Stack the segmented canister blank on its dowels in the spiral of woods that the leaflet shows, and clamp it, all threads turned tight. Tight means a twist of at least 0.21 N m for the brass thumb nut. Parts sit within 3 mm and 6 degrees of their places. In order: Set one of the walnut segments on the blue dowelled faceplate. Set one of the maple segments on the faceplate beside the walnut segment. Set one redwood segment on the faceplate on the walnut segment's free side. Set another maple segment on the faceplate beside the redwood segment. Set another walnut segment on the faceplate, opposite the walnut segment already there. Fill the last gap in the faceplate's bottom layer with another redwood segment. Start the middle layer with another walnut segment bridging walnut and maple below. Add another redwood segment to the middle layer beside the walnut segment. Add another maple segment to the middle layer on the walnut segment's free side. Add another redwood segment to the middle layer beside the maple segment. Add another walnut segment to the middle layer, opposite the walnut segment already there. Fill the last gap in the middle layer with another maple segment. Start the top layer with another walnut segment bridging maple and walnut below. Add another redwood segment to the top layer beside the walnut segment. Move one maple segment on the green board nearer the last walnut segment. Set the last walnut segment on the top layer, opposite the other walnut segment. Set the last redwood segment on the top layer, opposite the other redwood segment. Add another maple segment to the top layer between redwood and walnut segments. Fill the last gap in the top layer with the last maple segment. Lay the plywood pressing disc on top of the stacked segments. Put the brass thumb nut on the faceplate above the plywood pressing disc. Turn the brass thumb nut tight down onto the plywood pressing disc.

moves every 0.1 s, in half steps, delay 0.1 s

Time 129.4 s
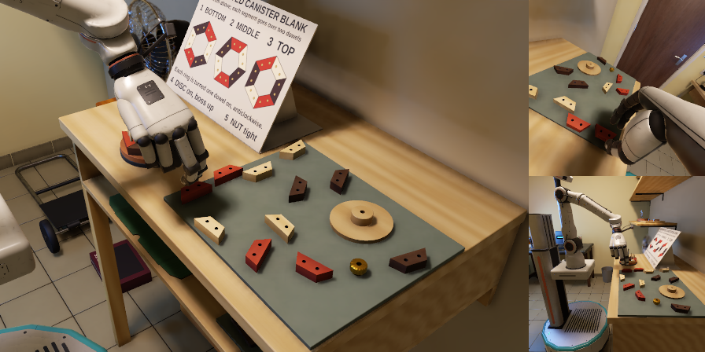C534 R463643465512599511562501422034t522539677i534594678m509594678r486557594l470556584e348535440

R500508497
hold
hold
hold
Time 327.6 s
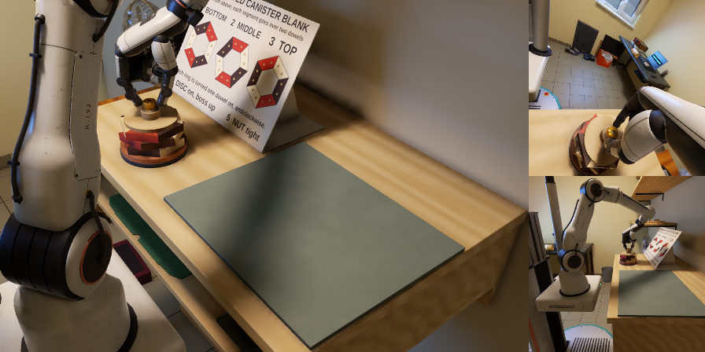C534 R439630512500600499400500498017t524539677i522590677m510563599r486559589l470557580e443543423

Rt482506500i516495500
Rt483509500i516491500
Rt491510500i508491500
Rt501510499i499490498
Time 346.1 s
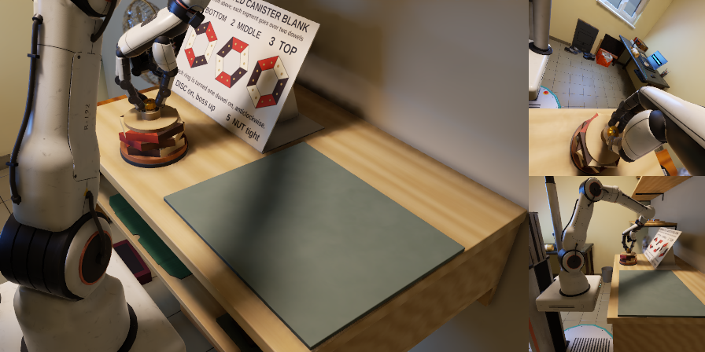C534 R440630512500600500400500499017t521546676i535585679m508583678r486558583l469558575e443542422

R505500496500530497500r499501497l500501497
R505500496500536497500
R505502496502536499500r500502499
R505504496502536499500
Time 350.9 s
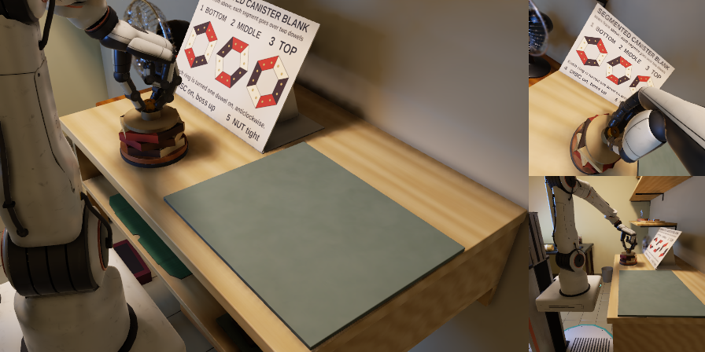C534 R440631511500600500585500553016t519546676i534583678m508583678r485561579l469559572e432535392

R497504497500510500500
hold
R500504497498504501500
hold
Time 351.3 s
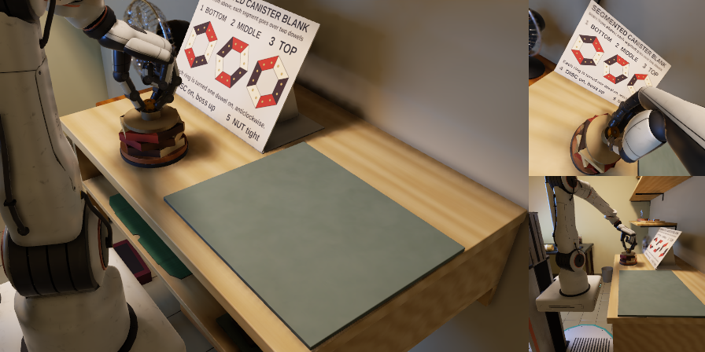C534 R440631511500600500586500550016t519546676i534583678m508583678r485561579l469559572e432535393

Rt512526491
R502498499500500500500
hold
hold
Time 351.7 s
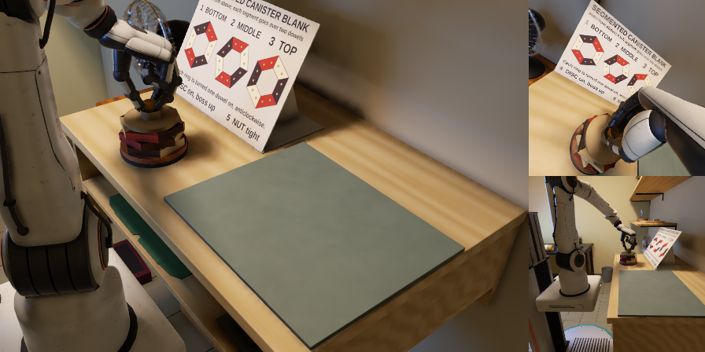C534 R440631511500600500586500551016t521545676i534583678m508583678r485561579l469559572e432535393

hold
R502498499500500500500
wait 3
Rt510524492m500488494
Rt505512497i498493498m500494498
Rt500499500i500501500m500500501r501500500l499500500
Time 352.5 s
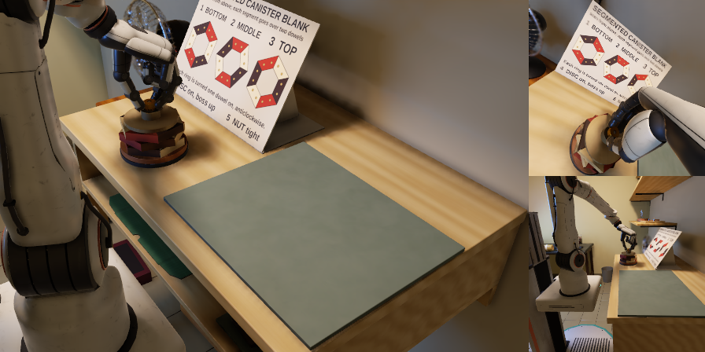C534 R440631511500600500586500551017t521545676i534583678m508583678r485561579l469559572e432535393

Rm500501500
Rt501499500i500502500m500501499
Rt501499500i500502500m500502499
Rt501498500i500503500m500503500r499500500l501500500
Rt501493500i499510500m500511500r499497504l502498503
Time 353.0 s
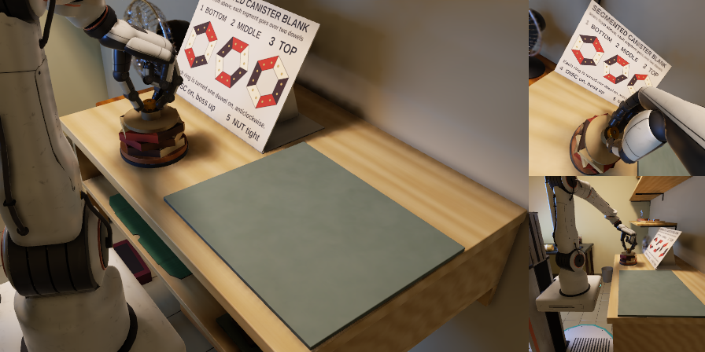C534 R440631511500600500586500551023t521542676i534586678m508585678r486561579l468559572e432535393

Ri499508500m501510500r500497509l501499504
Rt500497500m501506500r500497509l501497508
Rt500502500r500499503l501499504
Rm500499500r500500503l502497505
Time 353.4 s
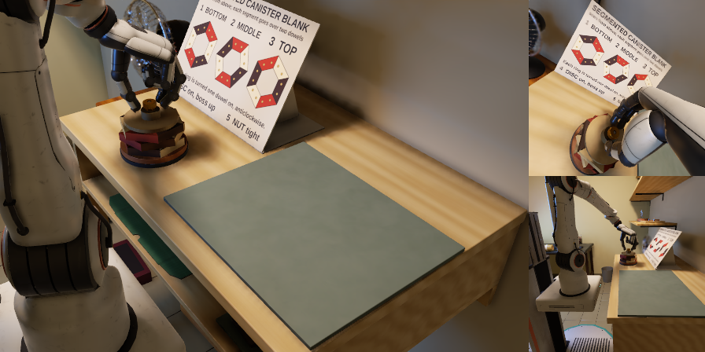C534 R440631511500600500586500551038t521536676i533595678m509595678r486557587l469557577e432535393

Rr500500503l501498504
Rr500501504
Rr500500503l500500502
Rl500501502
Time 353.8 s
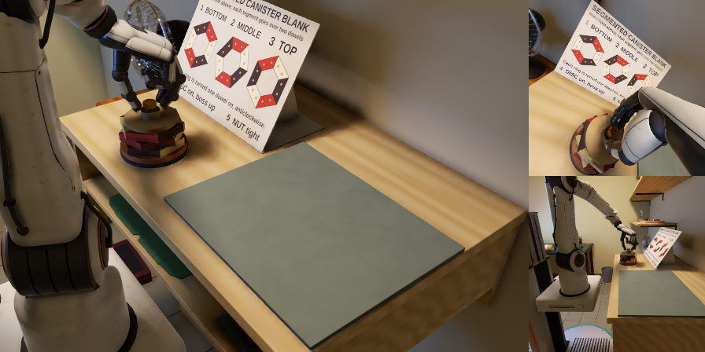C534 R440631511500600500586500551035t521539676i533595678m509594678r486557591l470554583e432535393

R500486497500502500500
R497464497498504501500r500500501
R491440492
R480426483
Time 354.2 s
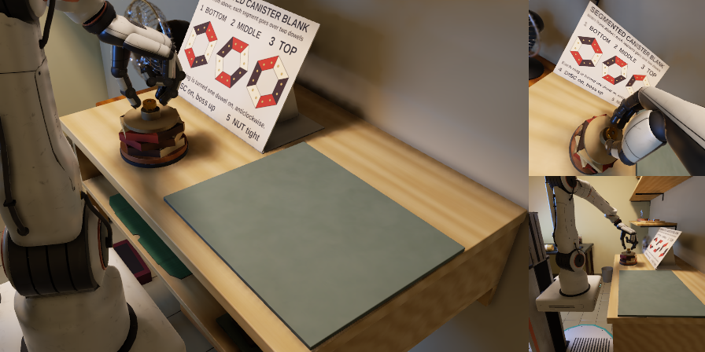C534 R440627511500600500587500549035t521539676i533595678m509594678r486557593l470555585e432535393

R464428471
R446442457500500500500
R438458450
R441466453
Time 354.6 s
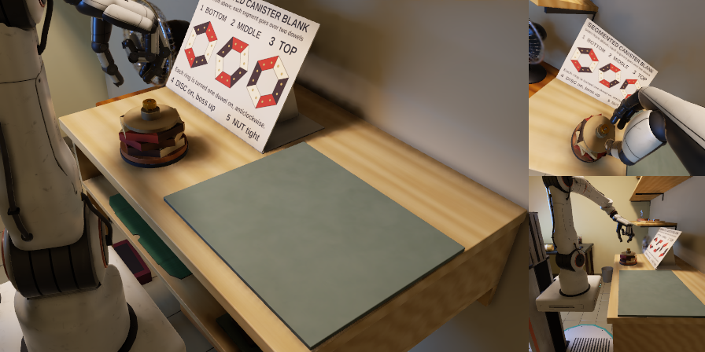C534 R432613505500600500587500549035t521539676i533595678m509594678r486557594l470555585e433535386

R452474460
R464482468
R477490480
hold
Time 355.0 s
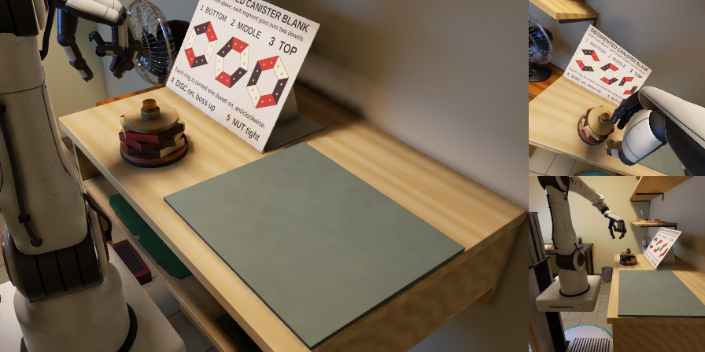C534 R421607497500600501587499549035t521539676i533595678m509594678r486557594l470555585e436535381

hold
R502500499
hold
hold
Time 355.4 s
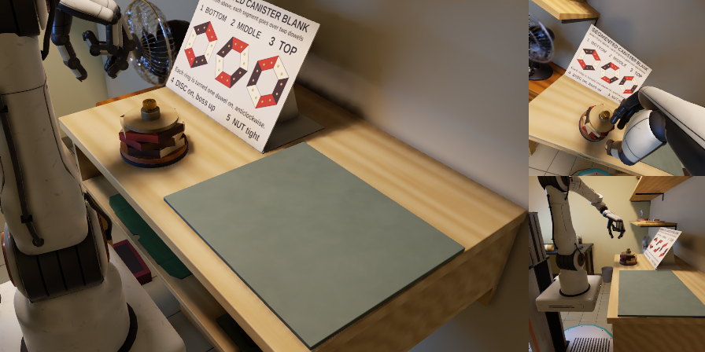C534 R420607496500600500587500549035t521539676i533595678m509594678r486557594l470555585e436535382

hold
hold
hold
hold
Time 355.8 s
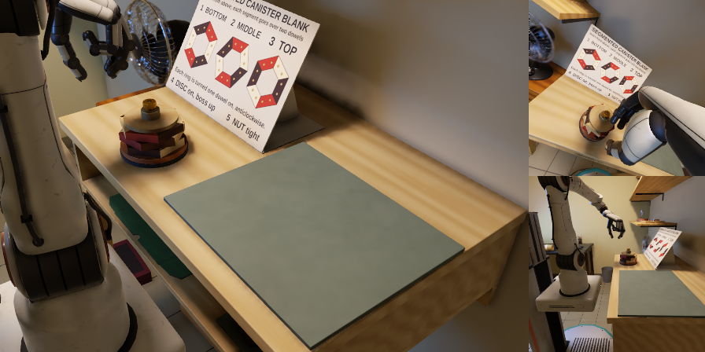C534 R419607496500600500587500549035t521539676i533595678m509594678r486557594l470555585e436535382

hold
hold
hold
hold
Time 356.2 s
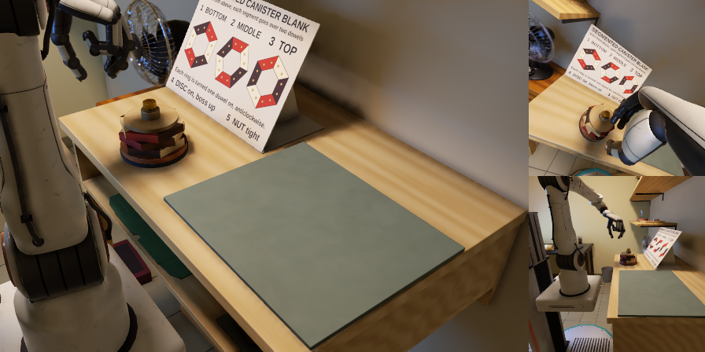C534 R420607496500600500587500549035t521539676i533595678m509594678r486557594l470555585e436535382

done
